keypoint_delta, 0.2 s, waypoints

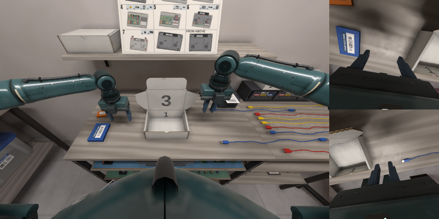R 196 347 349, 0 100 1, 100 0 0, 23. L -215 412 352, 0 100 0, 100 0 0, 78. Base. Head 0 45. Camera 1315, 0 71 71, 100 0 0

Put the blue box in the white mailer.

R538478490500500500500500500 L451511496524500498472500498 E500500
